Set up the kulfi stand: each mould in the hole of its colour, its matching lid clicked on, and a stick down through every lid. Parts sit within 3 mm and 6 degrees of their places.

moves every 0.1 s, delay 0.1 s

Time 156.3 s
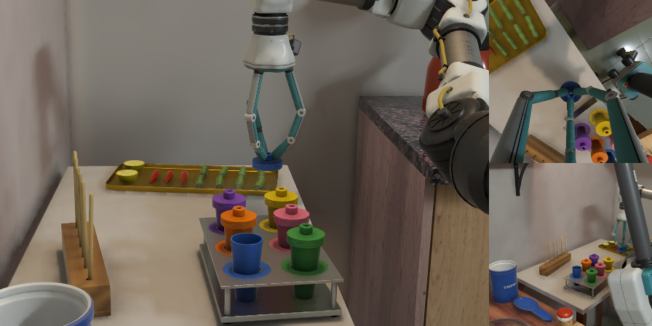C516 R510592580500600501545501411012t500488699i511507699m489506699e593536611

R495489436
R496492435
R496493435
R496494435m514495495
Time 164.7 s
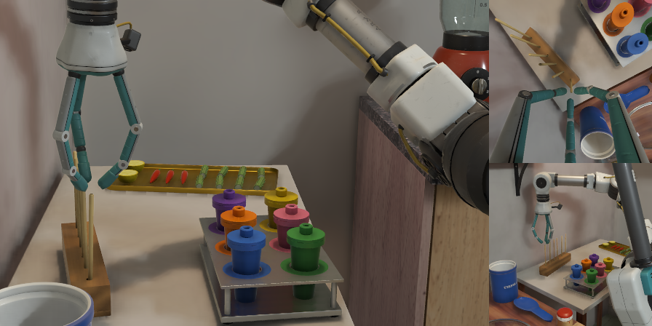C516 R451579498494600505553507415018t500485700i513508700m487507699e515513561

R502509499
R502516499
R501519500t500503500i497499500m502499500
R501517500499500501500t500503499i496498499m504498499
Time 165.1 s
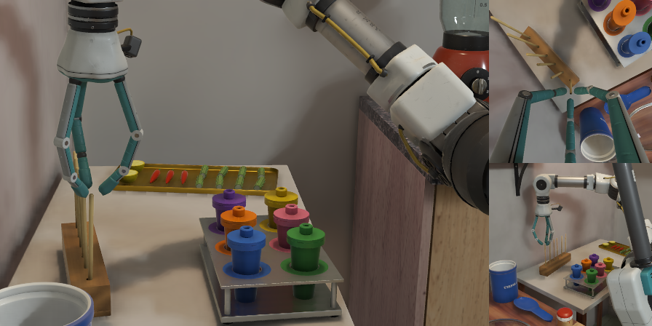C516 R452582497494600505553507415018t500485700i513508700m487507699e515514562

R501512500t500504498i494497498m505497498
R501506499t500501500i499499500m501500500
Rt500503500i497498499m503499499
Rt500502500
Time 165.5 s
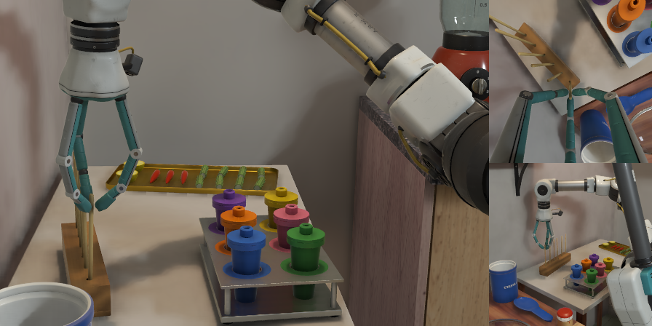C516 R451587498494600504553507415009t500489698i509505698m491505698e514515563

Rt500502501i499500501m501499501
Rt500503501i499499502m501499502
Ri498499501
Rt500505500i496497500m504498500
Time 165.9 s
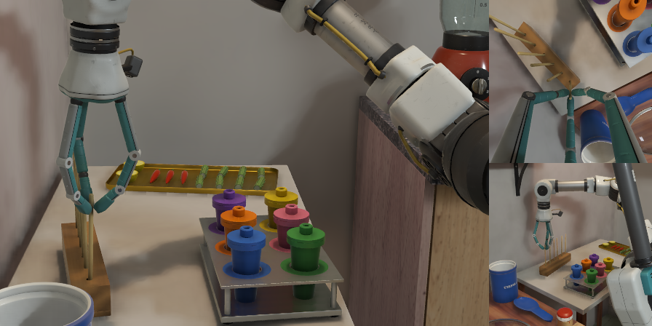C516 R451588498493600504553507415006t500491700i508505699m492505699e514515563

Rt500501500i499499500m501499500
Rt500504498i494497497m506497497
hold
Rt500505498i493496497m507496497
Rm506496498
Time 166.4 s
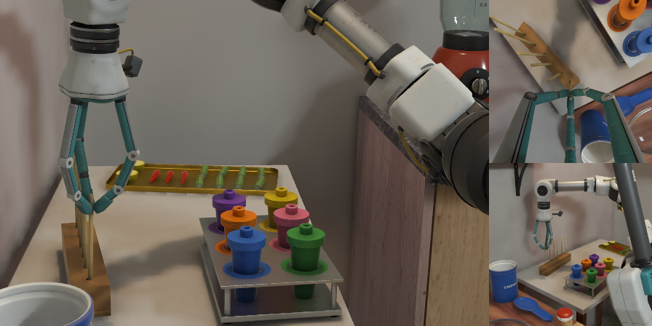C516 R451588498493600504553507415002t500493699i506504699m493504699e514515563

hold
Ri494497498
hold
hold
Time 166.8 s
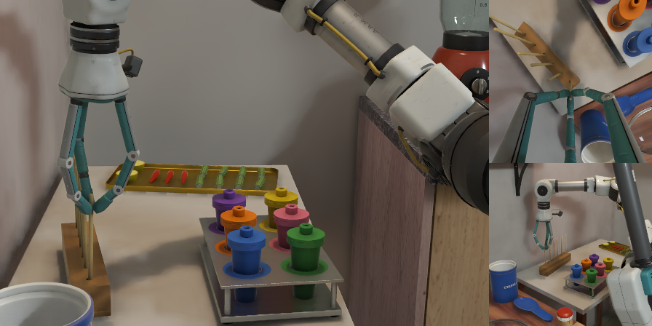C516 R451588498493600504553507415002t500493699i506504699m493504700e514515563

R502493499
R502486499
R503473498e501496496
R506462498e504493495
R517457500e509490500
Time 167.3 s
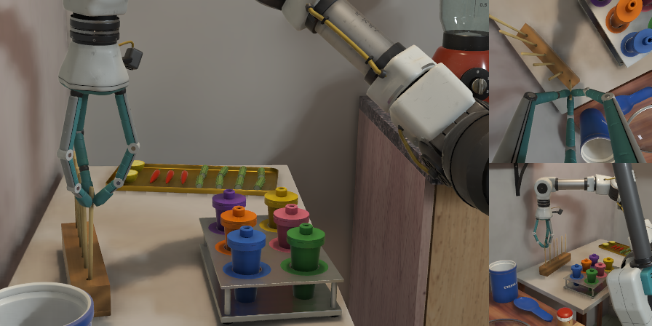C516 R452584497494600504553507415002t500493699i506504699m493504700e515514563

R530457503500500499500e515489507
R545462506e521489516
R554469508500500498500e524492522
R560476508499500498500e525495526
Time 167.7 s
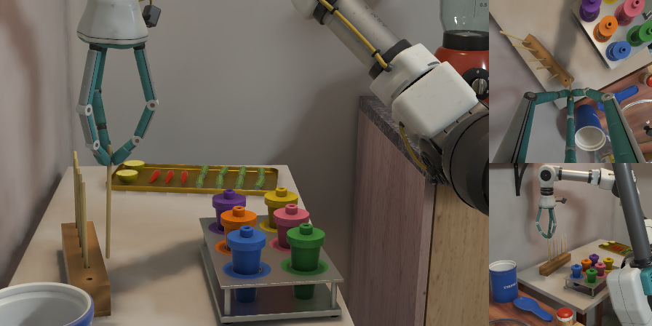C516 R460570498494600504553506415002t500493699i506504699m493504700e520510565

R562480509499500498500e525498527
R563482509499500498500e525499527
R563482508499500498500e524501525
R563483508499500497500e524502524
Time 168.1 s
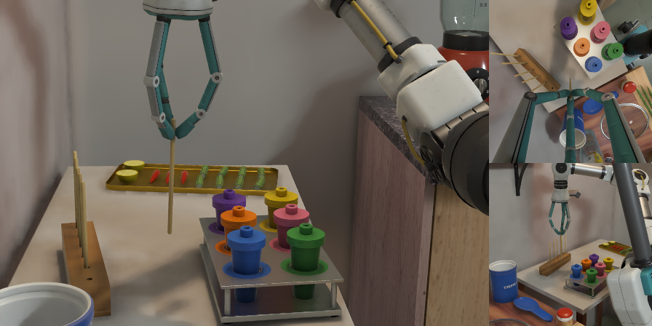C516 R481562501495600502553505415002t500493699i506504699m493504700e530508574

R563483508e523503522
R564484508499500497500e523503522
R563486508e522504521
R558493508499500497500
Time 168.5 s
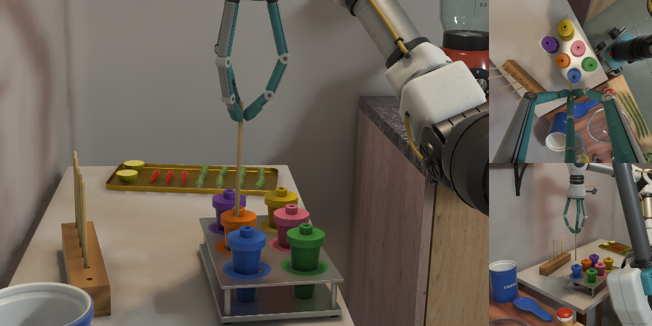C516 R502557503497600501553502415002t500493699i506504699m493504700e539508581

R550501507
R534508504
R520510502
R509508500
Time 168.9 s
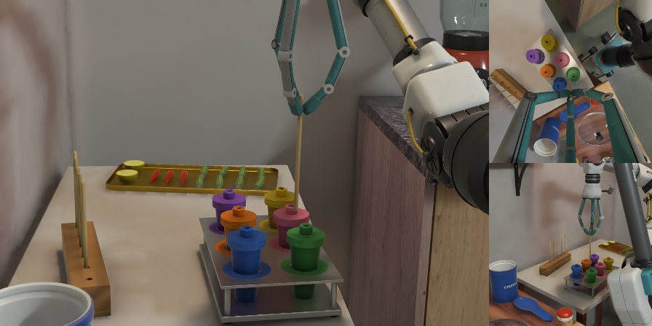C516 R520556506499600500553501415002t500493699i506504699m493504700e546509587

hold
hold
hold
R502500496
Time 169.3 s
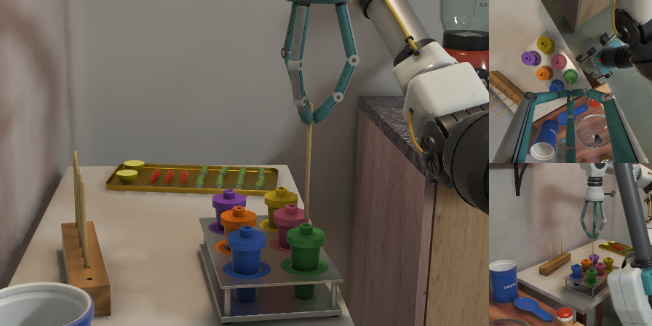C516 R522559506500600500553500415002t500493699i506504699m493504700e547510588

R502502495
R502504495
R502505497
R501506499
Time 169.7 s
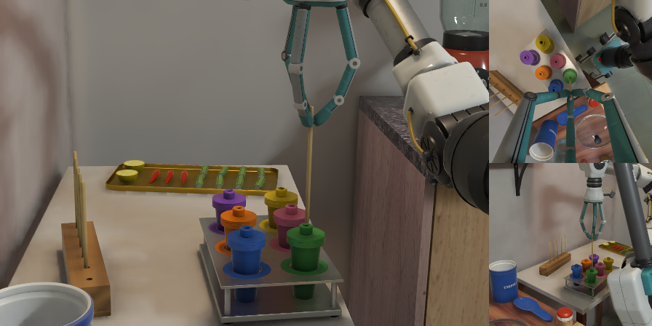C516 R522560505500600500553500415002t500493699i506504699m493504700e546509587

R501507499
R501506499
hold
hold
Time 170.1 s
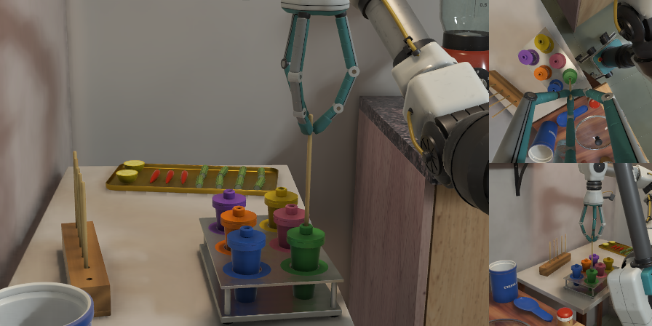C516 R522562505500600500553500415002t500493699i506504699m493504700e546510588

hold
R502506501499500500500e495511507
R502515502498500500500
R501528503498500501500
R501538503498500501500i495496498m507497498
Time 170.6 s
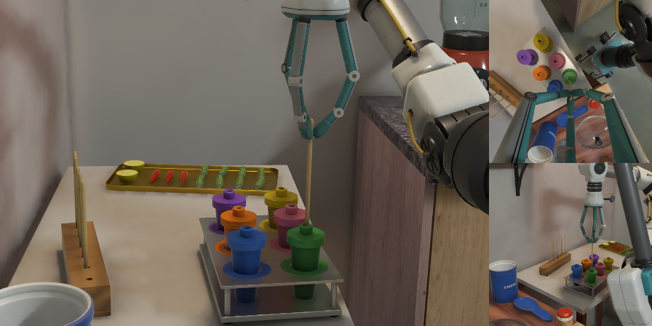C516 R522564505500600499553499415002t500493699i506504699m493504700e545512589

R502543501
R501543501e491521512
R501534500
R501525499t500503499i495498498m505497498
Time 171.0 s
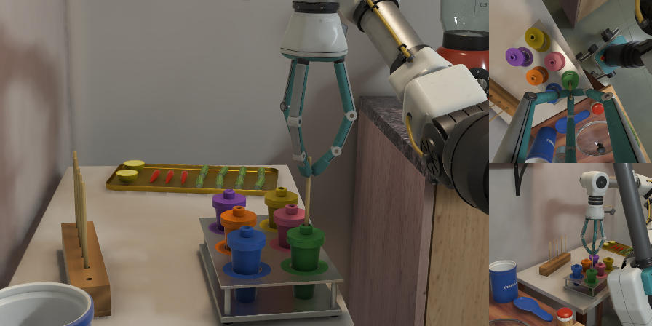C516 R522578506499600498553498415002t500493699i507503700m493504700e544518593

R502514499t500501500i498499500m501499500
R502508499t500499500i501500500m499500500
Rt500499500i501501500m499501500
Rt500498500i502501500m498501500
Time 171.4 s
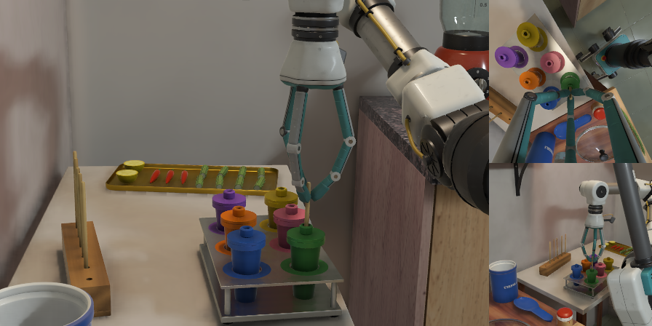C516 R522586506499600497553498415004t500492700i507504700m493505700e542520594

Rt500497500i502501500m498501500
Rt500494500i505503500m495503500
hold
Rt500496500
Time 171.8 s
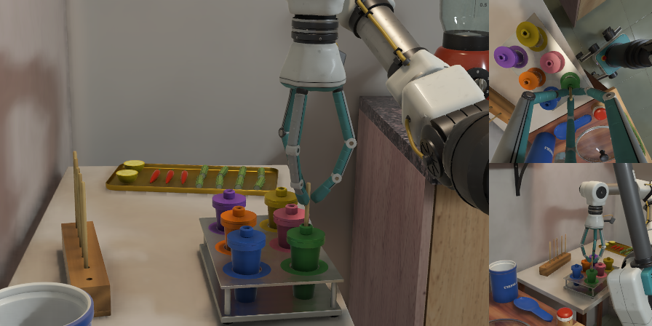C516 R522586506499600497553498415010t500489700i510505700m490506700e542520594

R501497499
R501493499
R500486499
R496476499500499500500
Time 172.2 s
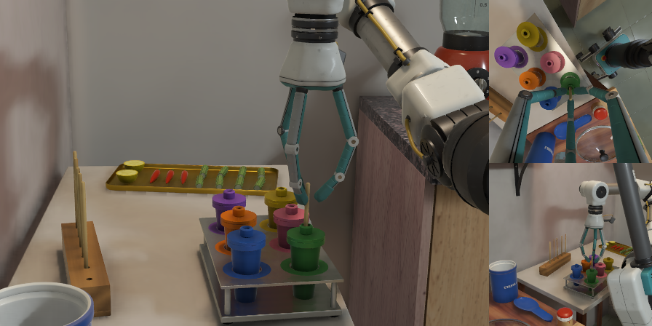C516 R522585506499600497553498415018t500485700i513507700m487508700e542520594

R487471499
R472472500500497500500e494498495
R456479501500496500500e487501493
R445488501500496500500e482503492
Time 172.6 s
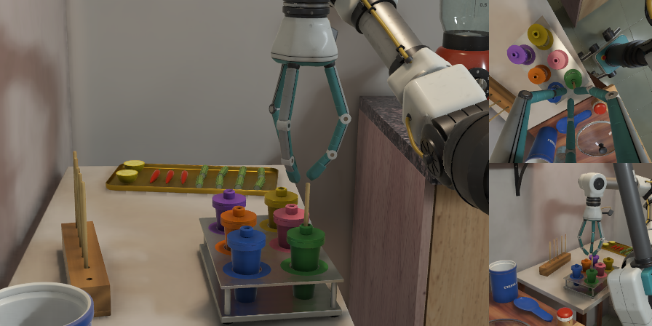C516 R518577506499600497554498416018t500485700i513507700m487508700e543518593

R440495501500496500500e479502488
R439499501500495501500e478502487
R439500501500495501500e478502486
R438501502500495501500e477502484
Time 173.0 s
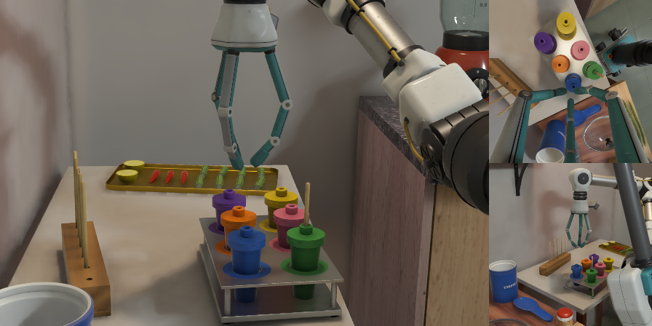C516 R498574507500600497558497419018t500485700i513507700m487508700e536517588

R438501502500495501500e476502482
R439501502500495501500e475502479
R439501501500495501500e475502477
R439502501500495501500e474503475
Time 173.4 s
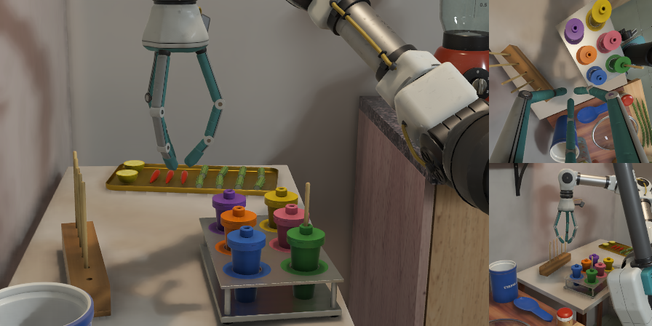C516 R476575508501600496563497423018t500485700i513507700m487508700e527517582

R440502501500495501500e473504474
R447503501500496501500e474506475
R456504501500497502500e478506479
R470506500501498502500e484506485
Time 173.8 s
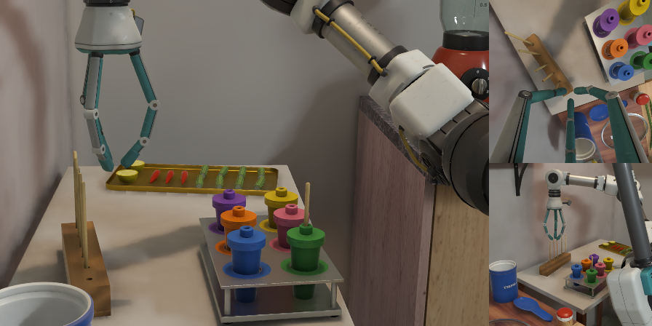C516 R455576509502600496568496427018t500485700i513507700m487508700e518518573

R482506500
R493504499500499501500
hold
hold
